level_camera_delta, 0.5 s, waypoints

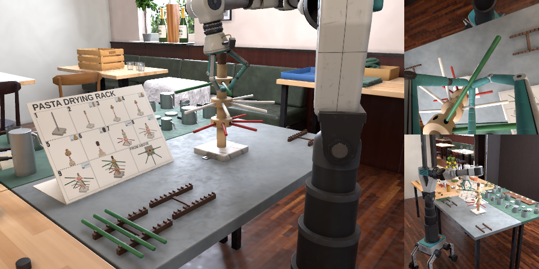R 78 224 1142, 20 98 2, -98 20 -5, 5, tips 0 -14 166, 4 4 167, -5 4 166. Base. Camera 470, 0 29 96, 100 1 0

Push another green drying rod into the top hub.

R500500508501500500495t500508496i492494495m508495495 B500500500
